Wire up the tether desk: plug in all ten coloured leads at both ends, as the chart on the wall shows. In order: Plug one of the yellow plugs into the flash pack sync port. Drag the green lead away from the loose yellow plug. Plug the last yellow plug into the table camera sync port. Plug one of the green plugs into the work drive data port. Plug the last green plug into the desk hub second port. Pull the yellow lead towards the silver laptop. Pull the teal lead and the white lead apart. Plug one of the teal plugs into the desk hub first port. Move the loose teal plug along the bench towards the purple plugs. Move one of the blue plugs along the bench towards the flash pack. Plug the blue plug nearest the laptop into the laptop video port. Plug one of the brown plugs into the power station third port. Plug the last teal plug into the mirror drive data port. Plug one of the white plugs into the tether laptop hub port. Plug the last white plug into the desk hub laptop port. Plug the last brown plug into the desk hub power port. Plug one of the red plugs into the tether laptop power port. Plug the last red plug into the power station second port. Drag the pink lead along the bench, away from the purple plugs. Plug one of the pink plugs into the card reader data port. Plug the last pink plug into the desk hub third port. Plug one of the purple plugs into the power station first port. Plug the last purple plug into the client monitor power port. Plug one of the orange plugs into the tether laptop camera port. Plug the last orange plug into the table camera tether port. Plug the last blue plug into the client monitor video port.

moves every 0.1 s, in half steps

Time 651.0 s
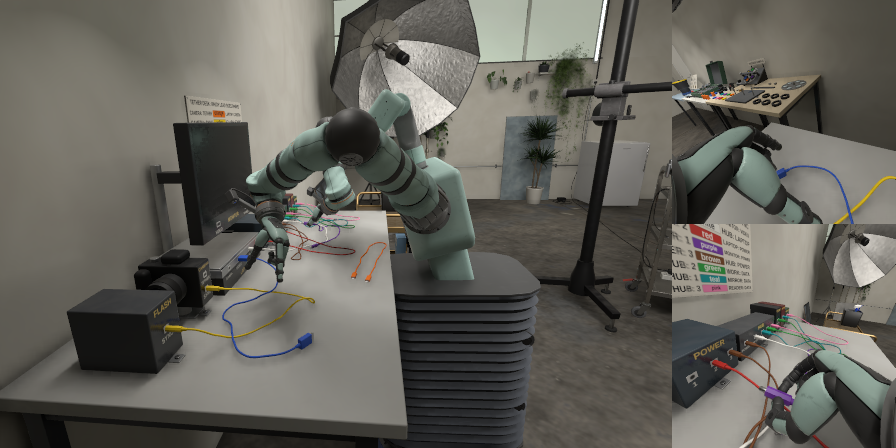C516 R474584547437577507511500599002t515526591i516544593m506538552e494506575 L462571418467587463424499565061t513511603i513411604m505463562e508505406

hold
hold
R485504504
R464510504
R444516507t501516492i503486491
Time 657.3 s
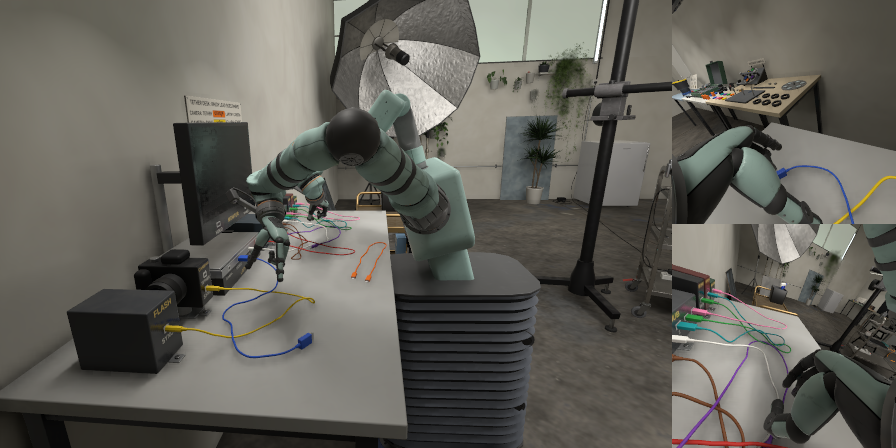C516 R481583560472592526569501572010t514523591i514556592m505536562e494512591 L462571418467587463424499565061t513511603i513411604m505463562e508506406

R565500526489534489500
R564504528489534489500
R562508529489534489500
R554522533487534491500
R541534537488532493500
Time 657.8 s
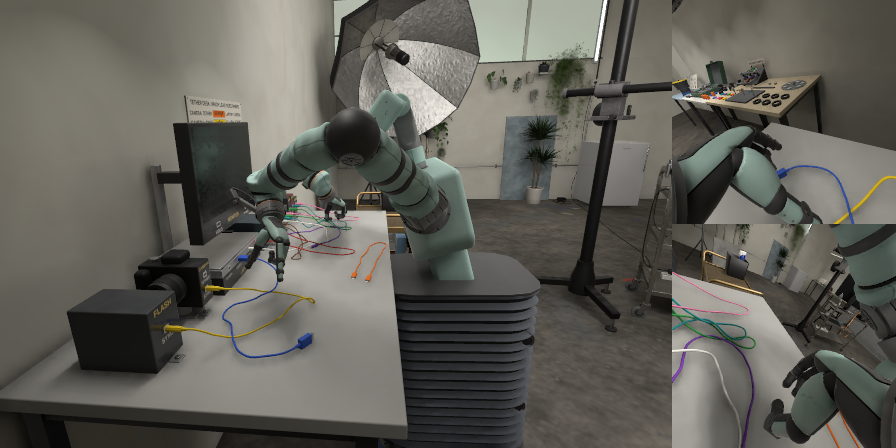C516 R497587568487597521588501547010t514523591i514556592m505536562e498520609 L462571418467587463424499565061t513511603i513411604m505463562e508506406

R521538532492522494500
R502536524497510497500
R496526516
R498512507
R501504504
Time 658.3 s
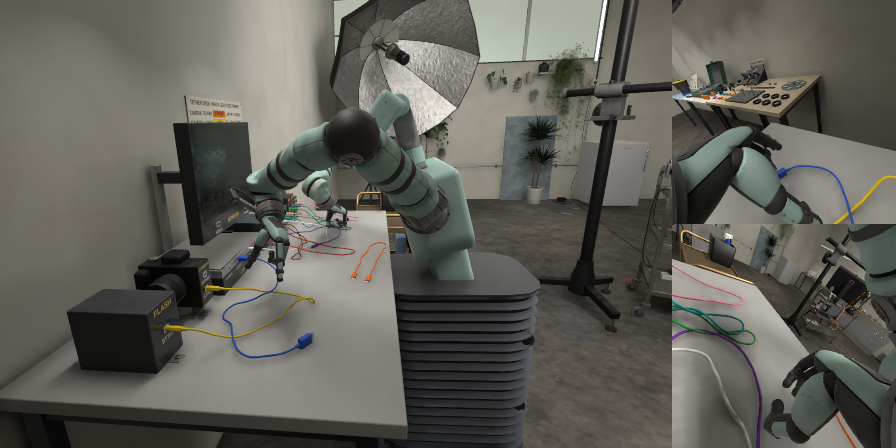C516 R497595573491598520591500541010t514523591i514556592m505536562e500527616 L462571418467587463424499565061t513511603i513411604m505463562e508506406

hold
hold
hold
R502498499
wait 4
R502498499
hold
R502498499
hold
hold
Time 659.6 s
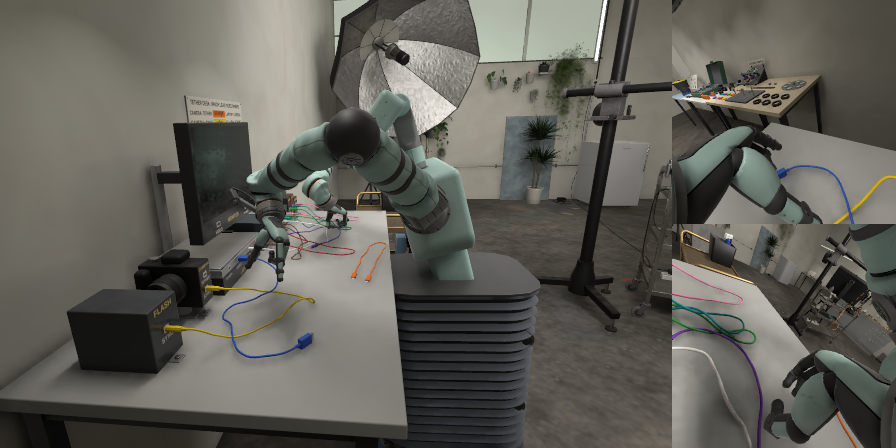C516 R497595573491598520591500541010t514523591i514556592m505536562e500527616 L462571419467587463424499565061t513511603i513411604m505463562e508506406

R498506515t500504500i501495500
R494518533498500499500
R490524546t500504500i500495500
R488528555i500495500
R491526550i500496500
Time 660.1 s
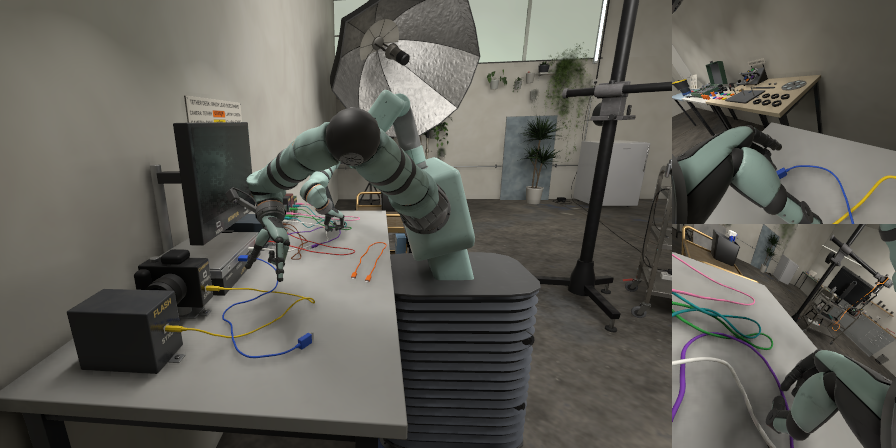C516 R495602583492598518591500541002t515528591i515549592m505536562e504529622 L462571419467587463424499565061t513511603i513411604m505463562e508506406

R493520537t500502500
R499516519t500503500
R503516505t500504500
R508512500t501502498i501496498
R514506498t500501500i500499500
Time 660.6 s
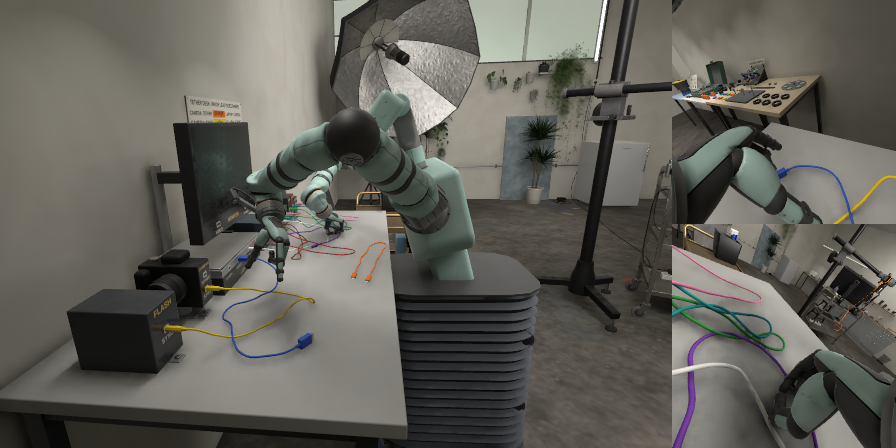C516 R495607587492598519591500541000t515532590i516546591m505536562e506531624 L462571419467587463424499565061t513511603i513411604m505463562e508506406

R520500497t500502499i500497499
R528498495t500504498i501496498m500500497
R534500495t500505498i501495498
R536498494t499499501i499503501m500500501
R540498493t500498502i499505502m500500502
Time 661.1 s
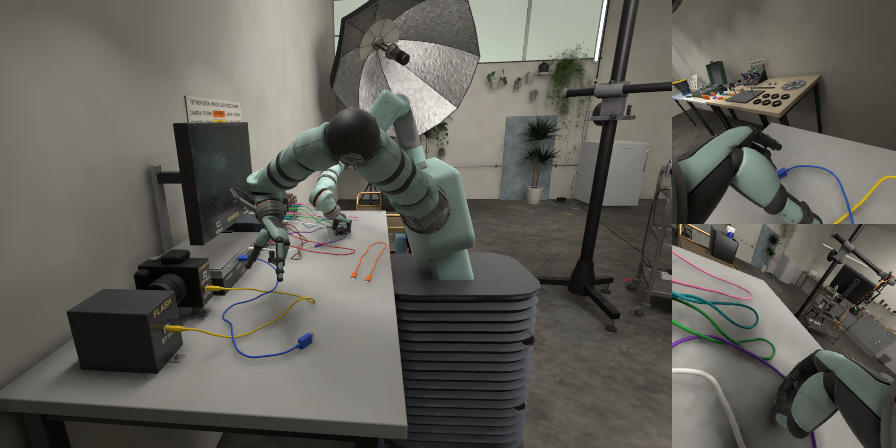C516 R503607585491598519591500541000t515533589i516545591m505536561e507532626 L462571419467587463424499565061t513511603i513411604m505463562e508506406

R545498492i499505502
R547498491m500500501
R545500492i499503501
R540500493t499499501i499502501
R529498494
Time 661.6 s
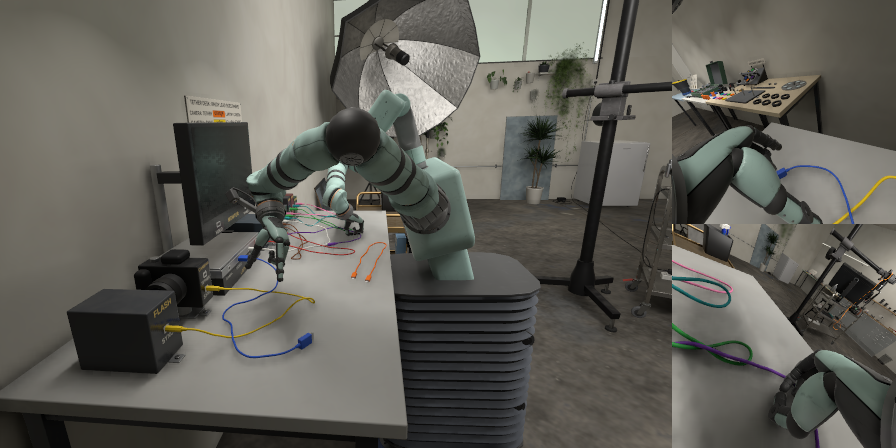C516 R514607583491598519591500541000t515532590i515548592m505536562e508534627 L462571419467587463424499565061t513511603i513411604m505463562e508506406

R514488496
R498476501
R494458502i500499500
R497442503
R490428515505498503500
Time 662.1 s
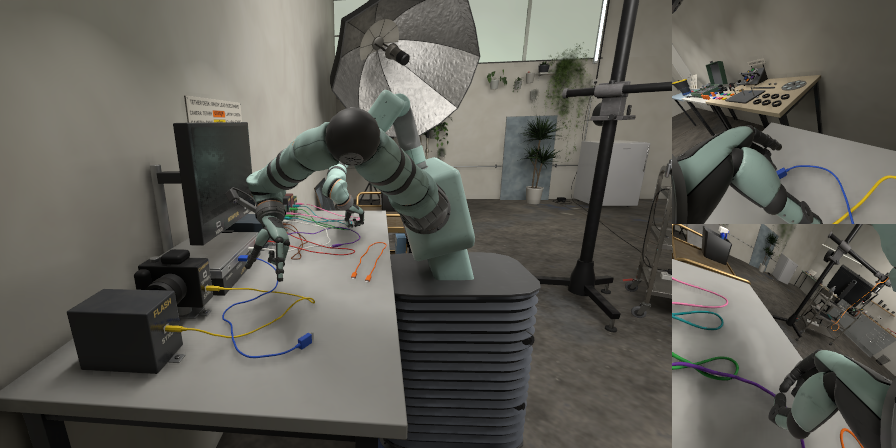C516 R513596584491598519591500541000t514532591i515548592m505536562e511529628 L462571419467587463424499565061t513511603i513411604m505463562e508506406

R477422529512496505500t500500499
R461434546514496507500
R446452560514496507500
R440462568516496506500
R440464570516494506500
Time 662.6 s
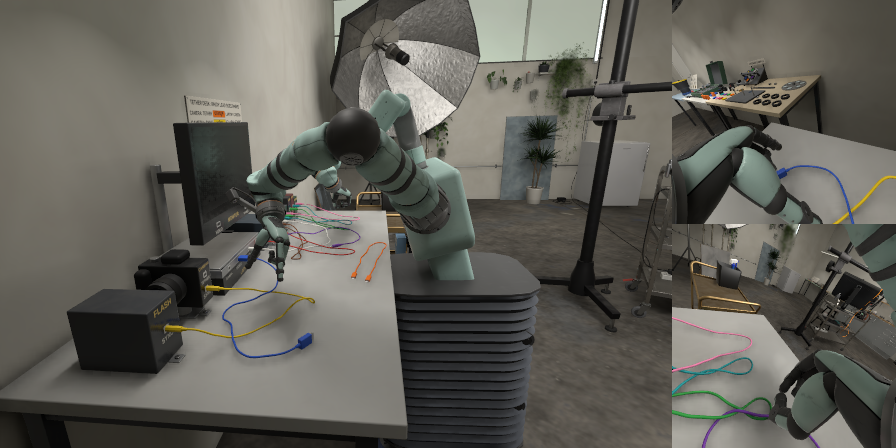C516 R500581599485594530589500545000t514532590i515548592m505536562e522517630 L462571419467587463424499565061t513511603i513411604m505463562e508506406

R440464570517494508500
R440464570517494510500
R438464571517494510500
R441464566515494508500
R454470554512496507500
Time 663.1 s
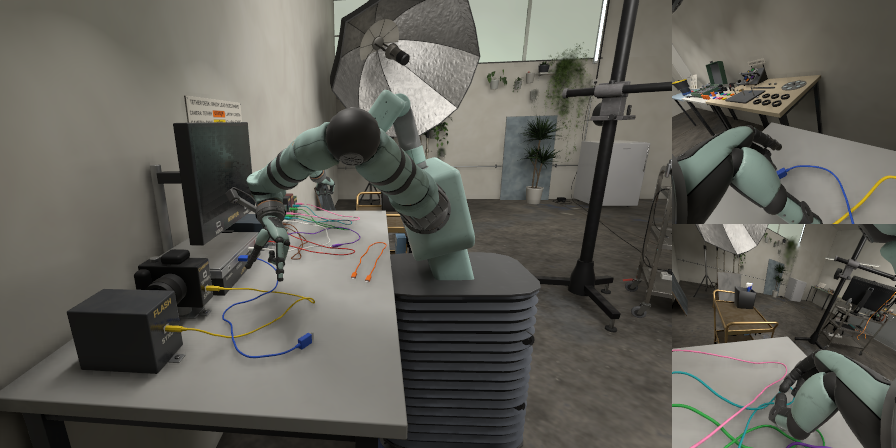C516 R483572618477589540587500549000t514532590i515548592m505536562e527510629 L462571419467587463424499565061t513511603i513411604m505463562e508506406

R469480537510496506500
R485488521
hold
hold
hold
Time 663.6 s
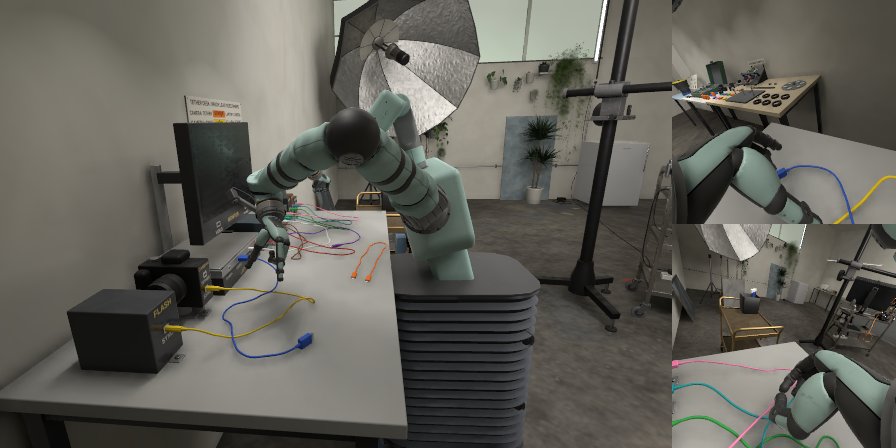C516 R480571622475587543587500550000t514532590i515548592m505536562e527509629 L462571419467587463424499565061t513511603i513411604m505463562e508506406

L506502521499504502500t500491500i500505501
L509508547497508503500t500487497i500510499
L512512574493512506500t500485490i500512494
L513514594490516509500t500487487i500511489
L514518604492518508500t500489490i500510487
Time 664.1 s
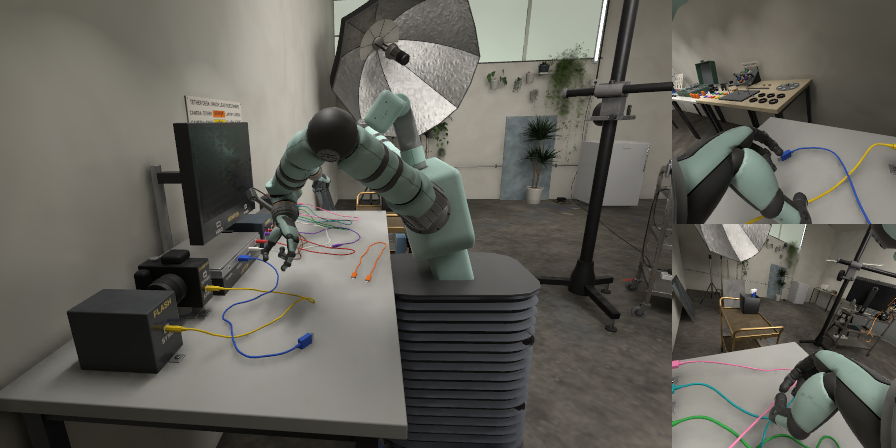C516 R480571622475587543587500550000t514532590i515548592m505536562e527509629 L464574437458582461431500573033t513492593i513428597m505463562e499505415

L514520604492520508500t501489495i501510492
L515520602492520510500t501490498i501510496
L515518602494520510500t500495500i501510500
L515518602494520510500i500505500
L515520602494520510500i501505500
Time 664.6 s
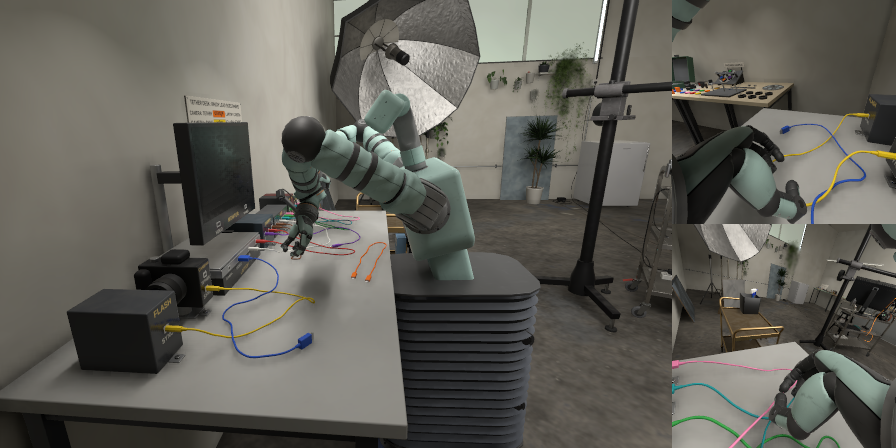C516 R480571622475587543587500550000t514532590i515548592m505536562e527509629 L468580466444574464446500584017t513482591i514441592m505463562e484508441

L515520602494518510500
L514518598494518510500t501498499i500502500
R501496498 L513514577496516509500e488524580
R501496498 L510510551500510506500t500497499i500504499m500500499e493522552
L504504524t500499500i500500501m499500500
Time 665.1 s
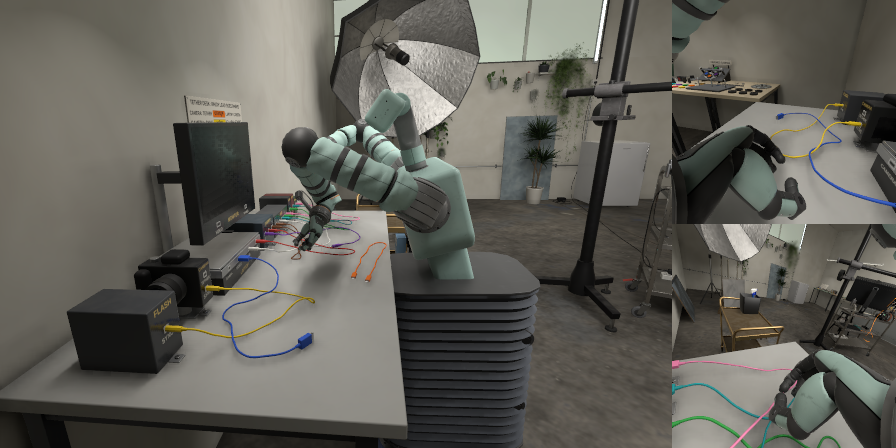C516 R480571622475587543587500550000t514532590i515548592m505536562e527509628 L470584487434568468457501590012t514479590i515445591m505463562e480513466

L502500506t500498500i500502499m500500499
Li500498500m500500501
hold
hold
hold
L501496496
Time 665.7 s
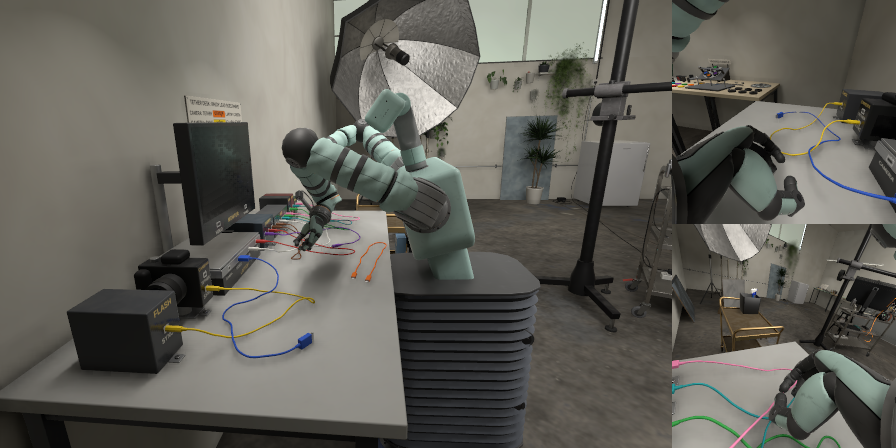C516 R480571622475587543587500550000t514532590i515548592m505536562e527509629 L470584487434568469457500590011t514477590i515443591m505463563e480514467

L500498494
hold
hold
hold
B499498500
B496492500
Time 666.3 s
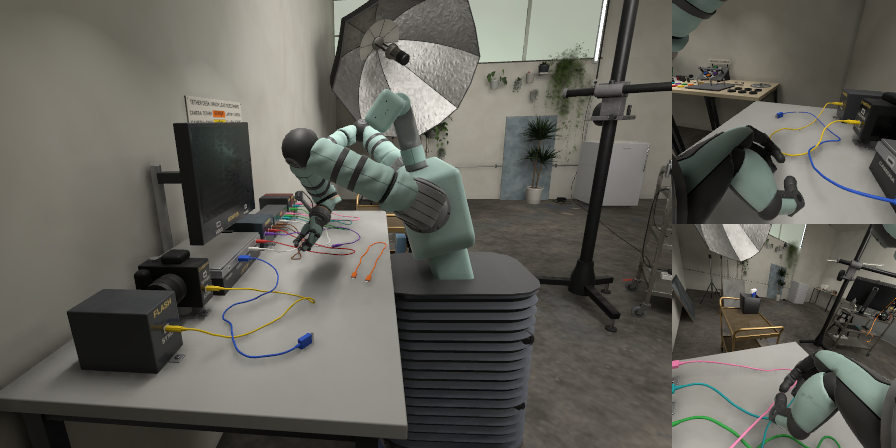C516 R480571622475587543587500550000t514532590i515548592m505536562e527509629 L470584487434568469457500590011t514477590i515443591m505463563e480514467

B492482500
B487472500
B483463500
B479456499
B476450499
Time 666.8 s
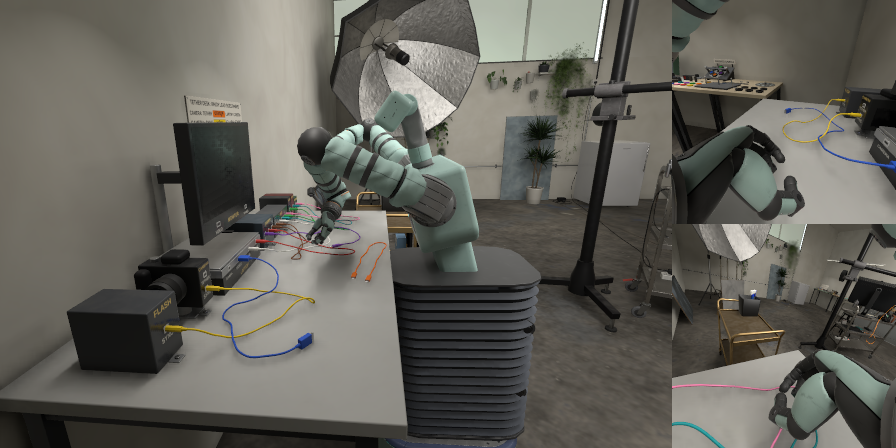C516 R490571639475587543587500550000t514532590i515548592m505536562e537509645 L480584503434568469458500591011t514477590i515443591m505463563e490513483

B475445500
B474442500
B473441499
B473443499
B474446499
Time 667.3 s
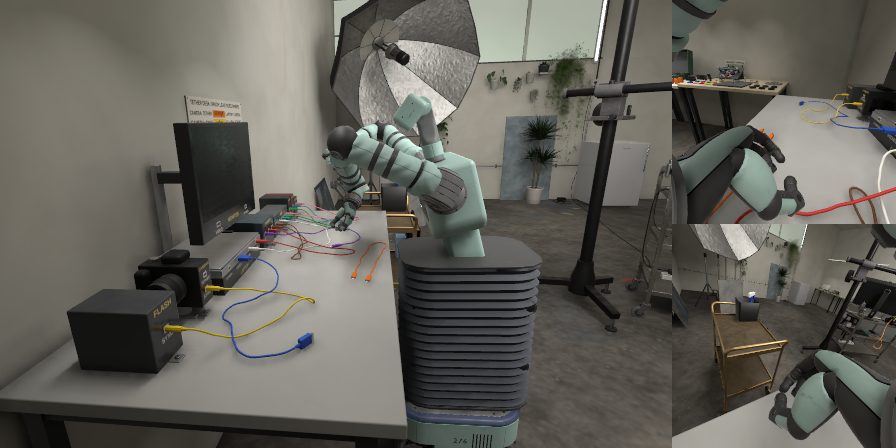C516 R507571670475587543587500550000t514532590i515548592m505536562e554509675 L497584534434568469458500591011t514477590i515443591m505463563e507514513

B476449500
B480456500
B483464499
B487472499
L500498494 B492482500
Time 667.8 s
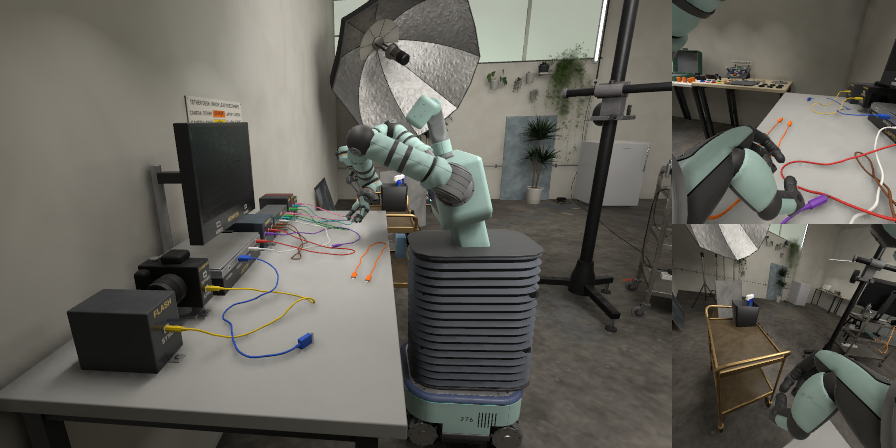C516 R520571692475587543587500550000t514532590i515548592m505536562e567509697 L510584556434568469458500591011t514477590i515443591m505463563e519514535

B496492500
hold
hold
hold
hold
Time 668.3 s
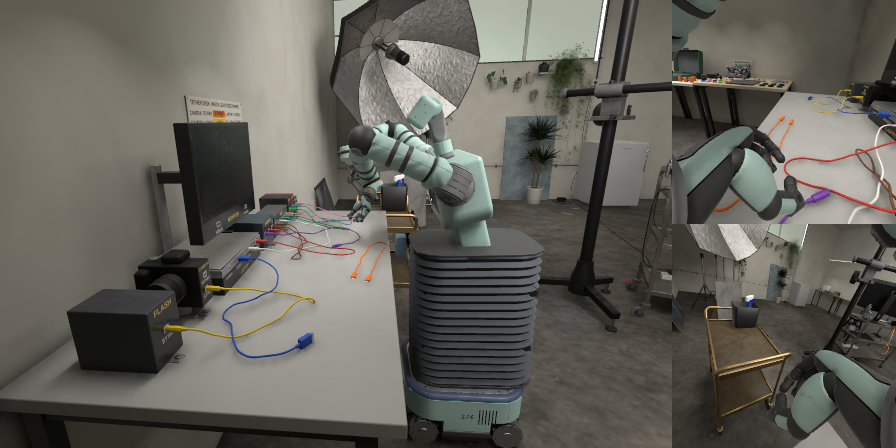C516 R521571693475587543587500550000t514532590i515548592m505536562e568509699 L511584557434568469458500591011t514477590i515443591m505463563e521514537

L493514498
L481534491
L478538487
L478534487
L488522493
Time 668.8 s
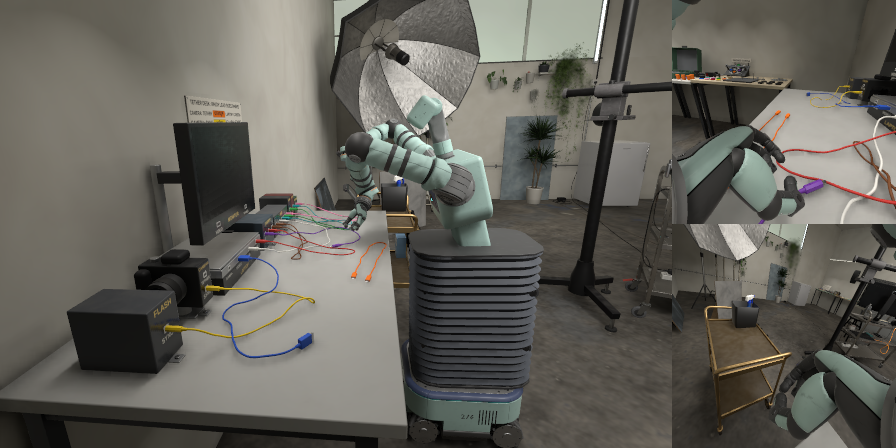C516 R521571693475587543587500550000t514532590i515548592m505536562e568509699 L506593556434568469458500591011t514477590i515443591m505463563e518519536

L495508497
L499502498
L501500498
hold
hold
L501498498
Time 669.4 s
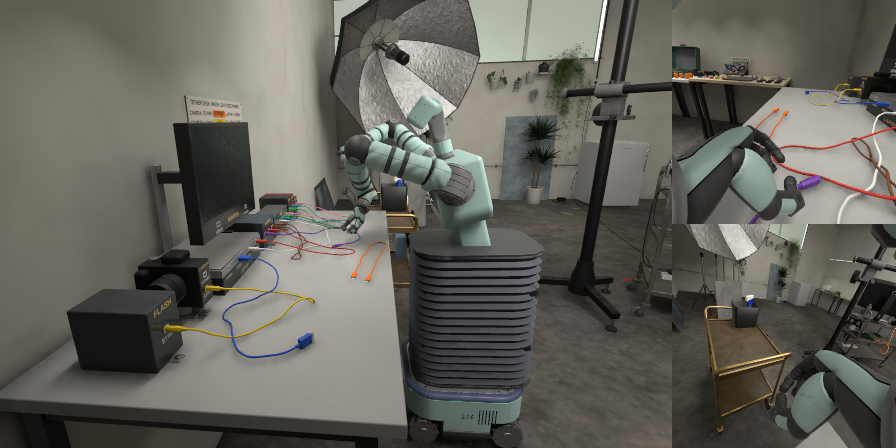C516 R521571693475587543587500550000t514532590i515548592m505536562e568509699 L505594555434568469458500591011t514477590i515443591m505463563e518521536

hold
hold
L496514493501498502500
L491530488501496502500
L489536489
L489534489
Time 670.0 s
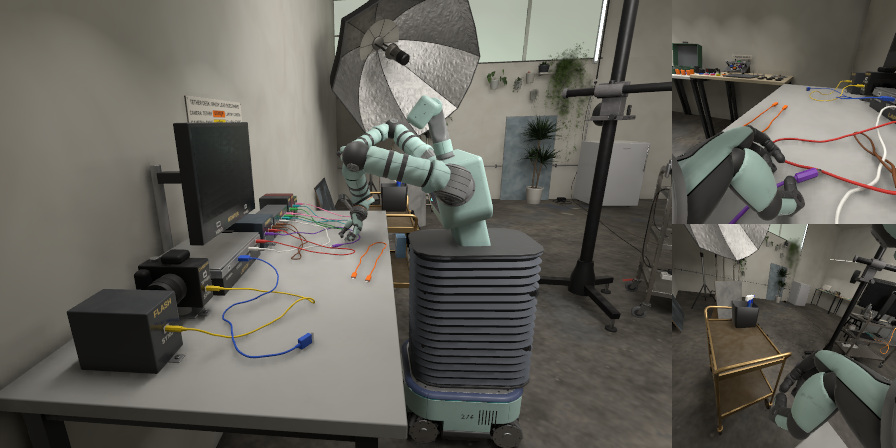C516 R521571693475587543587500550000t514532590i515548592m505536562e568509699 L502601553434568468456500590011t514477590i515443591m505463563e516525536

L496528493
L501522498
L501512498
L499502496
L494500493
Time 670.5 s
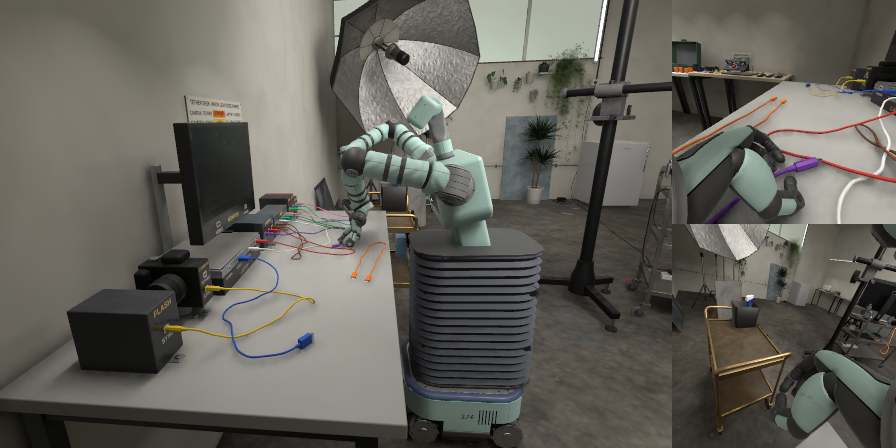C516 R521571693475587543587500550000t514532590i515548592m505536562e569509699 L501606553434568468456500590011t514477590i515443591m505463563e515530536

L487498489
L482496488
L483496490
L490498492
L499500496
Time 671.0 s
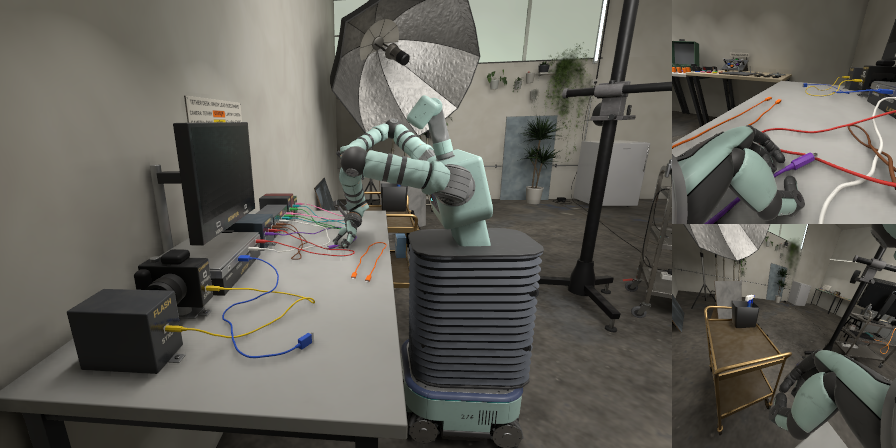C516 R521571693475587543587500550000t514532590i515548592m505536562e568509699 L497606551434568468456500590011t514477590i515443591m505463563e515529534

hold
hold
hold
Lm500500499
hold
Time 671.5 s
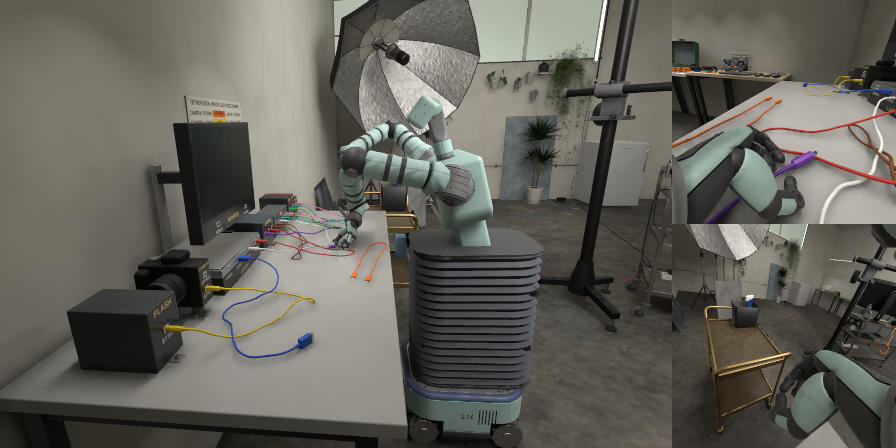C516 R521571693475587543587500550000t514532590i515548592m505536562e568509699 L497606551434568468456500590011t514477590i515443591m505463562e515529534

L502498499
hold
hold
L499496496500494500500
L497494495500488500500t500501501m500500501
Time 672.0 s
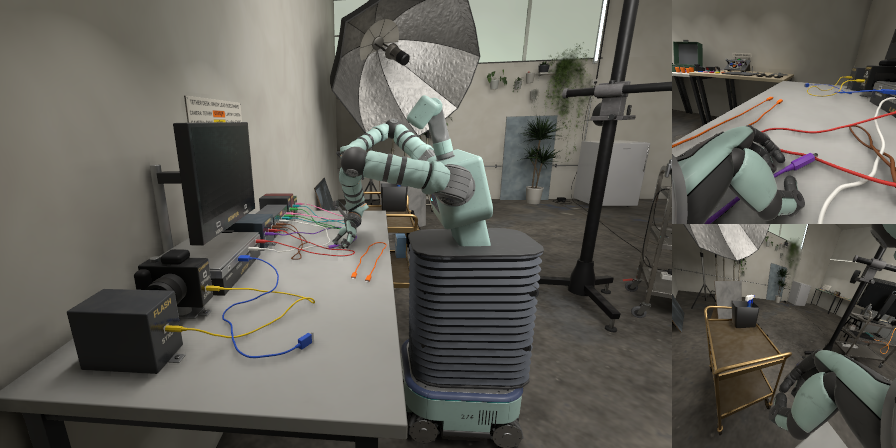C516 R521571693475587543587500550000t514532590i515548592m505536562e568509699 L497606551435568466453500588011t514477590i515443591m505463562e515529534

L497492495500484500500
L494490493502482499500
L489486489502488499500
L488486485500496500500
L493498489
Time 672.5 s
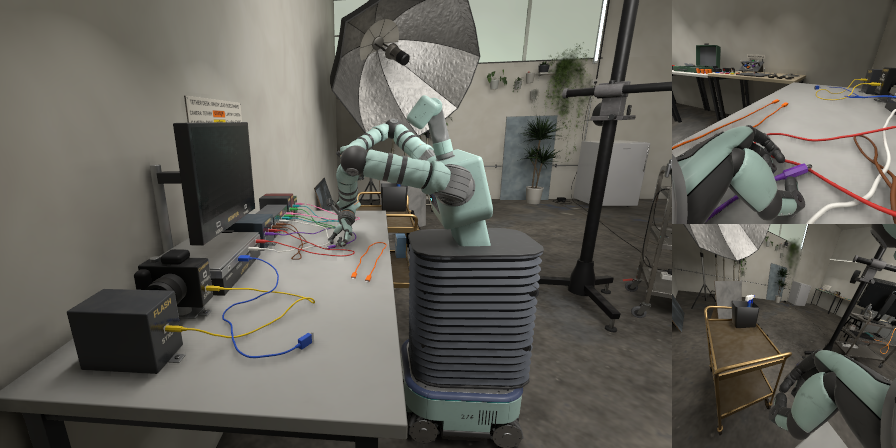C516 R521571693475587543587500550000t514532590i515548592m505536562e568509699 L494604548439568460444500583012t514478591i515443591m505463563e515528533

L499512496
L501512498e495520497
L501506498
hold
hold
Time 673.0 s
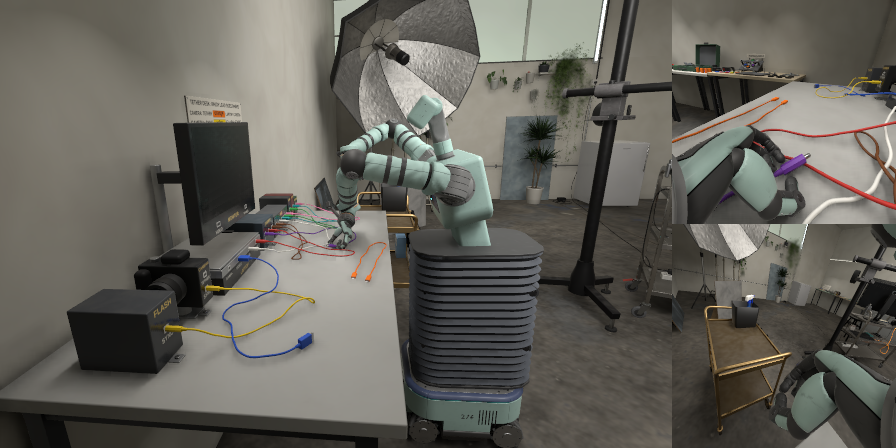C516 R521571693475587543587500550000t514532590i515548592m505536562e568509699 L494606548439568460445500583012t515478591i515443591m505463563e514531532

Lt500500499
hold
hold
L501496498505500495500
L501492498508500490500i499501501m500500499
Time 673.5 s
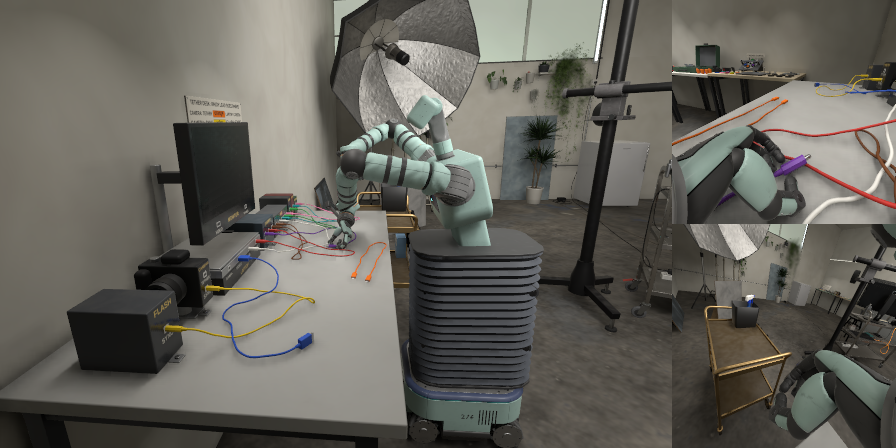C516 R521571693475587543587500550000t514532590i515548592m505536562e568509699 L494606548441571461445500583012t515478590i515443591m505463563e514531531

L501484498508500490500
L502482499506502492500t500500501
L502496499m500500501
L502510499501500498500i500500499m500500501
L499512498
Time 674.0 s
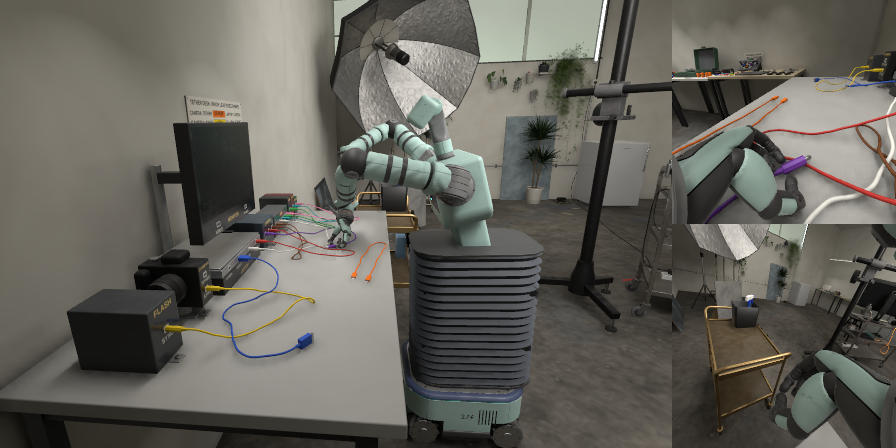C516 R521571693475587543587500550000t514532590i515548592m505536562e569509699 L494606548445576464445500584012t515478591i514444592m505464562e514530529

L499506498
L501502498
hold
Lt499500500
hold
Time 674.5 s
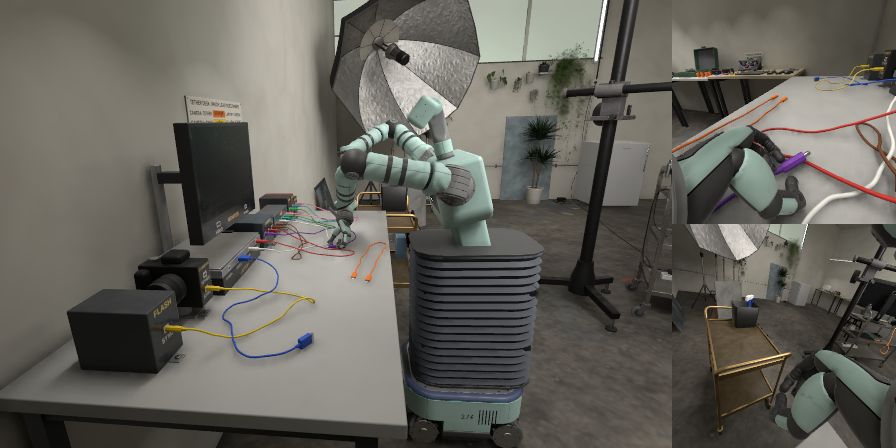C516 R521571693475587543587500550000t514532590i515548592m505536562e568509699 L494606548445576464445500584012t515478591i514444591m505464562e514531529

Lt499497500i500502501
Lt499495500i500504501
hold
Li501505500
Lt500498500i501505500
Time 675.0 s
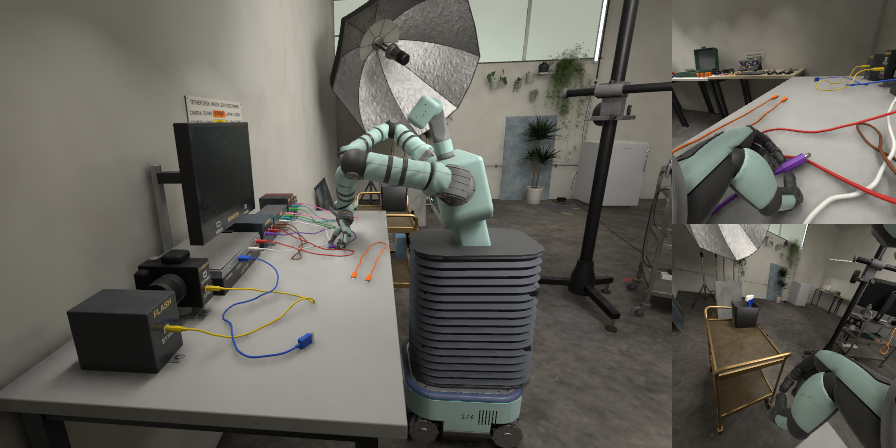C516 R522571693475587543587500550000t514532590i515548592m505536562e568509699 L494606548445576464445500584005t515474591i515447592m505464562e514531529

Li501505500
Lt500498500i499500500
hold
Lt499497500
hold
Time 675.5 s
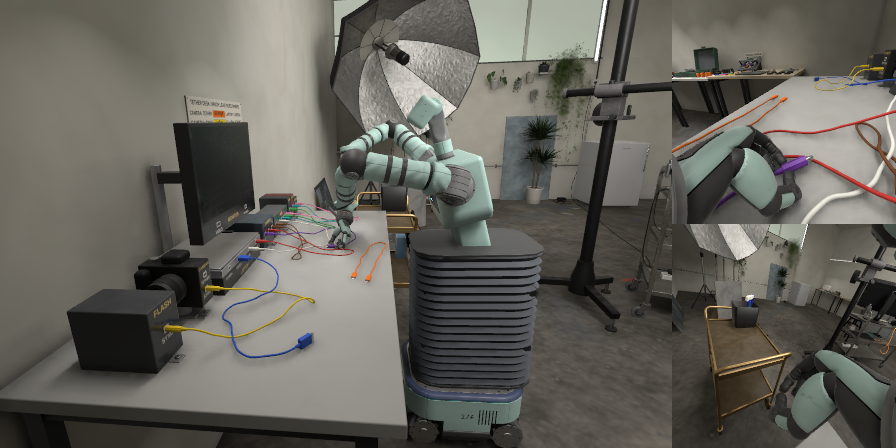C516 R521571693475587543587500550000t514532590i515548592m505536562e568509699 L494606548445576464445500584002t515471591i515449592m505464562e514531529

Lt500497500i500499500
Lt501493496i502509496m500500499
Lt502484490i504517490m500500497
Lt503479484i505522484
Lt503479485m500500497
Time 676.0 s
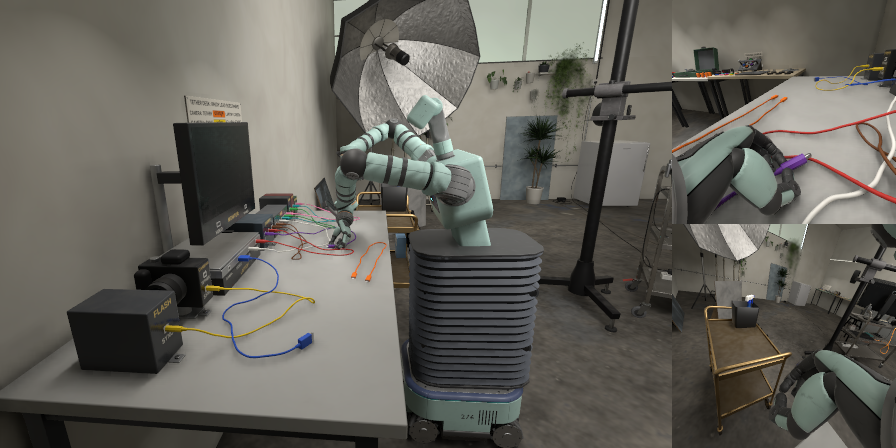C516 R521571693475587543587500550000t514532590i515548592m505536562e568509699 L494606548445576464445500584000t516468589i515451591m505464560e514531529

Lm500500497
hold
Li505521485m500500497
hold
L502498499
L502490499t503479485m500500498
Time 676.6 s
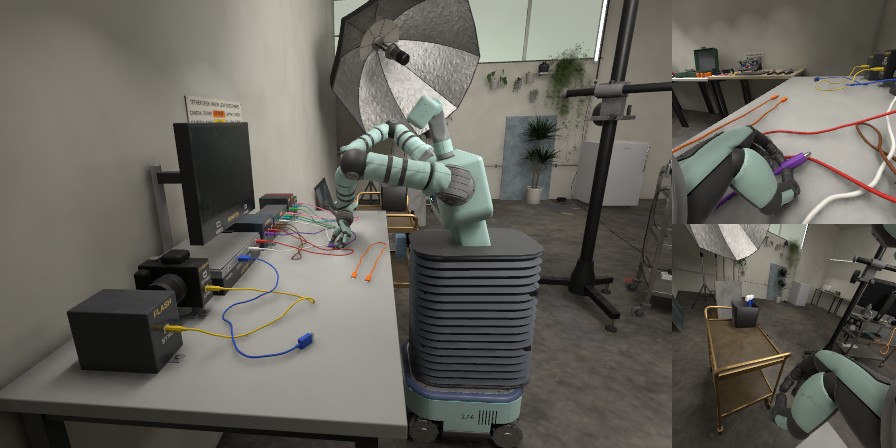C516 R521571693475587543587500550000t514532590i515548592m505536562e568509699 L494606548445576464445500584000t516468589i515451591m505463555e514530529

L504480499
L502468491502496499500t502480486i505520486m500499498
L499458482502492499500t502484490i504517490m500499498
L493458460503486497500t501488493i503514493
L486462442505478495500t500491495i502511495m500499498
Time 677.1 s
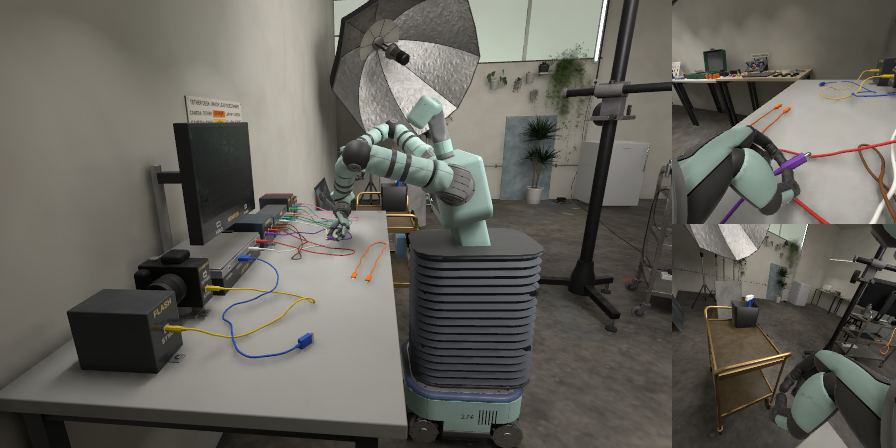C516 R521571693475587543587500550000t514532590i515548592m505536562e569509699 L493597542450578461438499579000t516468590i515451592m505462552e516524523

L483474430504474493500i502511494m500499499
L484484426506474492500
L486494425507472494500
L486500425507472494500
L484502424507474494500t501488494i502513493m500501501
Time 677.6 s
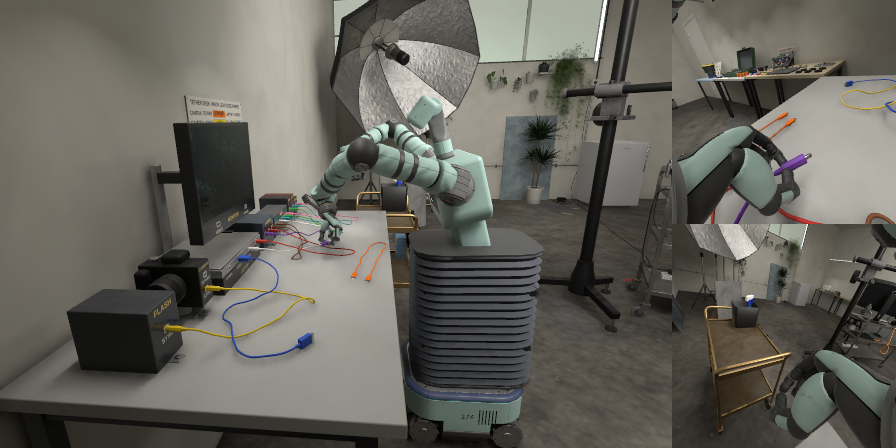C516 R521571693475587543587500550000t514532590i515548592m505536562e569509699 L488595522467583456420500560000t515469590i515451592m505462552e519522507

L486504423507474496500t501486492i503515491
L486506425507476496500t502484490i502517489
L486508425509478495500t503481487i501518487e508522461
L486510425508480498500t504479485i503519486e507526463
L487514427508484498500t505477483i504521484
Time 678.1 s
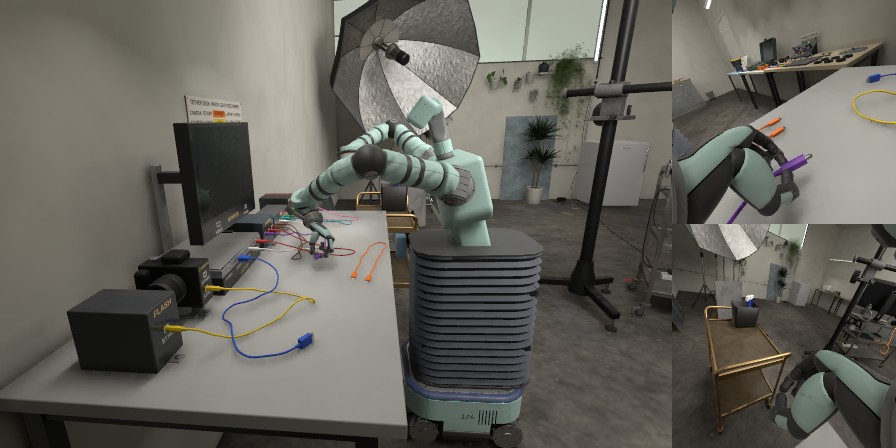C516 R521571693475587543587500550000t514532590i515548592m505536562e569509699 L484598501480588457409500541000t514469590i516451591m505463553e522525494

L489514437506488498500
L492512448504492499500
L493512458504494499500
L496512468504496499500
L499512480t504479485i504519486
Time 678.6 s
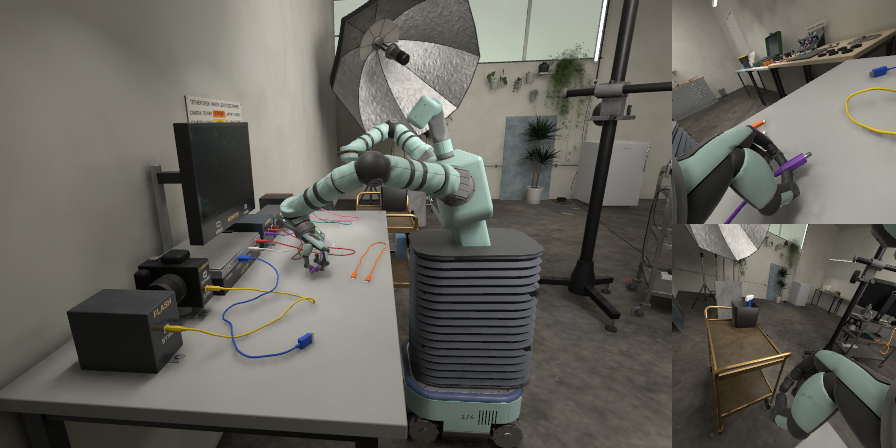C516 R521571693475587543587500550000t514532590i515548592m505536562e569509699 L481603489485590459406500534000t515469590i515451591m505463553e524529489

L499510488502500499500t504481487i504518488
L500504494t503485490i503514491m500499499
L501500498t502489493i502510494
Lt502489494
hold
